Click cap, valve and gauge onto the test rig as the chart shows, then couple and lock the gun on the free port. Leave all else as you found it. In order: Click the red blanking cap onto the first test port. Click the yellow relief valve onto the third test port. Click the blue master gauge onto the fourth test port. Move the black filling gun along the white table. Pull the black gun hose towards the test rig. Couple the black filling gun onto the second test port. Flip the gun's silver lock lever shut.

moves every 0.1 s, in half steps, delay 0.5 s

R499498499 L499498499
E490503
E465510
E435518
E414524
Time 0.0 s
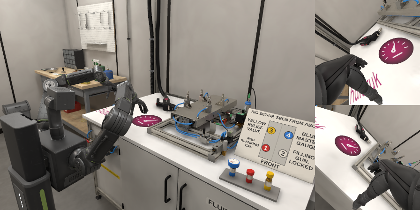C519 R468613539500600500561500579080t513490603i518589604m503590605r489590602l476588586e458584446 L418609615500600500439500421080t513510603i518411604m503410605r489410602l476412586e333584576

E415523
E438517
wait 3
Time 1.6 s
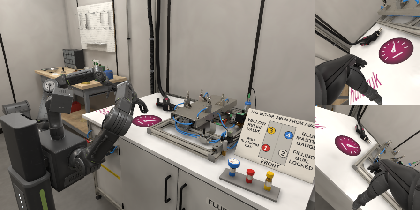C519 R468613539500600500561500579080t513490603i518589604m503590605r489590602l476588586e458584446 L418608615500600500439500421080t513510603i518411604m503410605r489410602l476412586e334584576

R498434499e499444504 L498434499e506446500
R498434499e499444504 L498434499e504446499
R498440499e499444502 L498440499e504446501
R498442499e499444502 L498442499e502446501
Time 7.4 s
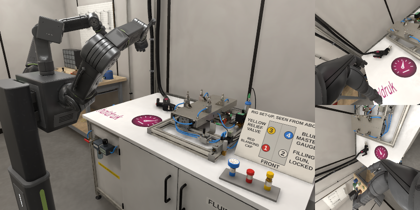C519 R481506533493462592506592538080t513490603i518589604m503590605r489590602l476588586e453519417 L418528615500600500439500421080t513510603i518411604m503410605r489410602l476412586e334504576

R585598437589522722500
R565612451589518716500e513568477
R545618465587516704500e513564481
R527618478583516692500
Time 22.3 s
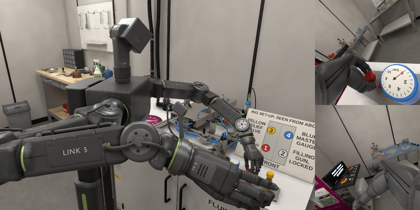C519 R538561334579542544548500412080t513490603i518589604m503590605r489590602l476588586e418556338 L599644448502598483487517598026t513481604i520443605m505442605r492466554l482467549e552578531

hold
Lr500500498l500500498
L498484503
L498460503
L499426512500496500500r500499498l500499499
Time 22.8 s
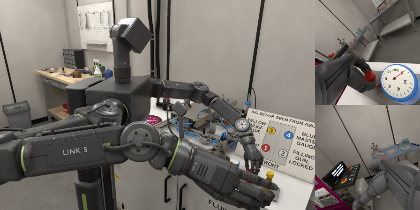C519 R538561334579542544548500412080t513490603i518589604m503590605r489590602l476588586e417556338 L599644448502598483487517598026t513481604i520443605m506442605r492466551l482467546e552578531

L500396527500492500500
Re504502498 L502378547500484500500e483420552
L503374567500480500500e474418565
Re504500498 L503378582500474500500e461418573
L502382594500470500500e454428575
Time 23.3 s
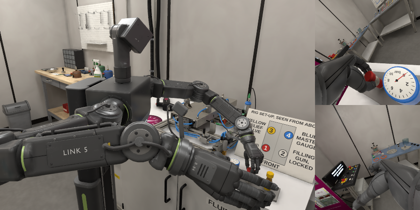C519 R538561334579542544548500412080t513490603i518589604m503590605r489590602l476588586e417556338 L599639448502598483487517598025t513481604i520443605m506442605r492466549l482467544e552575532

L502386601499468502500e445438577
L501388606499466502500e439446575
L499392609499464502500e433454573
L496398612500462500500e430466570
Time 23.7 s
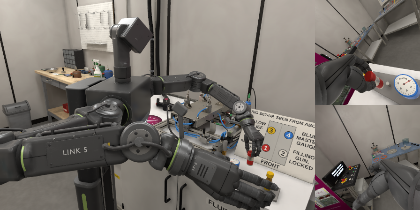C519 R538560334579542544548500412080t513490603i518589604m503590605r489590602l476588586e417555338 L600619457505598483477517596025t513481604i520443605m506442605r492465548l482466544e548562542

L494402615502460501500e427476568
L492410621502458501500i499508498r500499499l500499499e423488567
L490418627502458501500e423500563
L487424630500456500500e424512558
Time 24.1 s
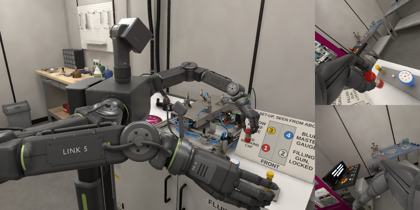C519 R538561334579542544548500412080t513490603i518589604m503590605r489590602l476588586e417556338 L600601474508598484459518589025t513481604i520443605m506442605r492465548l482466544e538552555

L485430634500454500500e425520554
L481436636500452500500
L477442638500452503500
L473448640500450503500
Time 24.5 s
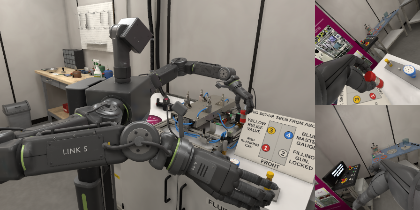C519 R538561334579542544548500412080t513490603i518589604m503590605r489590602l476588586e418556338 L599586493511598486439518578025t513481604i520443605m506442605r492465547l482465543e526549567

L469456642502450501500
L465464641502450501500
L461470638502450501500
L459474639502448501500
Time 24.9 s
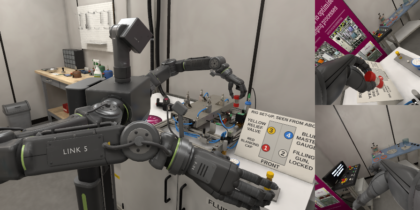C519 R538560334579542544548500412080t513490603i518589604m503590605r489590602l476588586e418556338 L597575515514598489421518559025t513481604i520443605m506442605r492465547l482465543e513554575

L457480635502450501500
L453484630502450501500
L450490627502452501500e449528512
L447492628502452501500e438508513
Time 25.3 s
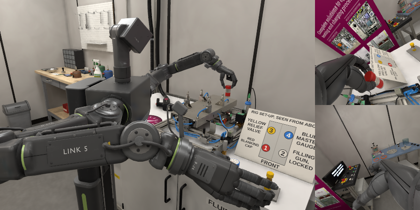C519 R538560334579542544548500412080t513490603i518589604m503590605r489590602l476588586e418556338 L592569538516598493408518535025t513481604i520443605m506442605r492465547l482465543e504562580

L442496631502450501500e429496512
L436496632502450501500e424488511
L433500633502448501500e422486507
L430506630502450501500e419482505
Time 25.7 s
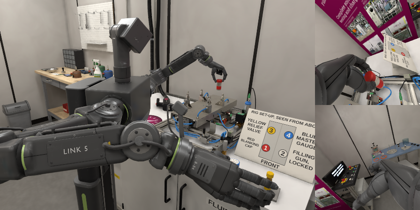C519 R538560334579542544548500412080t513490603i518589604m503590605r489590602l476588586e418556338 L585566559518598498402518508025t513481604i520443605m506442605r492465547l482465543e496570582

Re500500500 L429512629502448501500e416472499
L424518628502450501500e415462494
L422522624503450500500e413454490
L421526619503452500500e416448485
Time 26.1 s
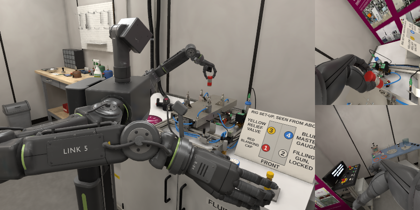C519 R538561334579542544548500412080t513490603i518589604m503590605r489590602l476588586e418556338 L575566581517598502403517481025t513481604i520443605m506442605r492465547l482465543e484569584

L428532603503458500500
L443534577502468501500
L462530551502478501500
L481520526
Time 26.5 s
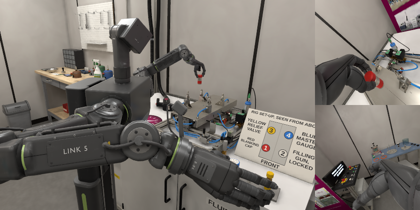C519 R538560334579542544548500412080t513490603i518589604m503590605r489590602l476588586e418556338 L564570602515599507413517454025t513481604i520443605m506442605r492465547l482465543e470564583

hold
hold
hold
L498498499
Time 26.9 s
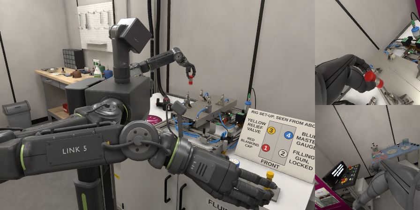C519 R538560334579542544548500412080t513490603i518589604m503590605r489590602l476588586e418556338 L554575617514599510424517437025t513481604i520443605m506442605r492465547l482465543e460560581

Lt502482496r499499500
hold
L500500497
L501498496
hold
L500498497
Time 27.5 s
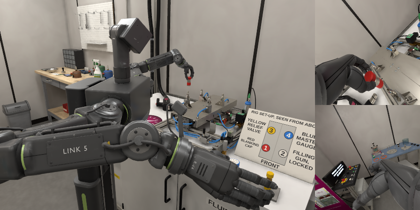C519 R538560334579542544548500412080t513490603i518589604m503590605r489590602l476588586e418556338 L553576618513599511425517436025t513481604i520443605m506442605r492465547l482465543e460560581

hold
hold
L497514498499500502500
L494528495498500503500
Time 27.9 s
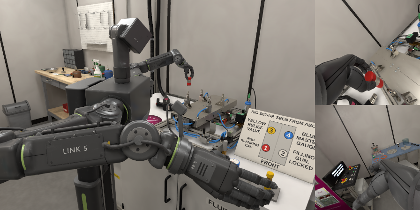C519 R538560334579542544548500412080t513490603i518589604m503590605r489590602l476588586e418556338 L553577618513599511425517436025t514481605i520443605m506442605r491464547l482465543e460560581

L492540497
L492544497498500503500
L496542499
L497540498
L498536499499500502500
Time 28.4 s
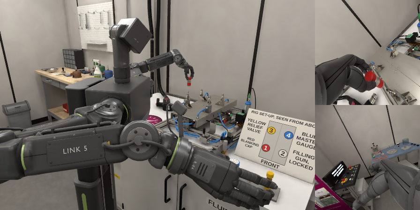C519 R538560334579542544548500412080t513490603i518589604m503590605r489590602l476588586e418556338 L553578618513599511425517436025t514481605i520443605m506442605r491464547l482465543e459560581

L498532499
L498520499
hold
hold
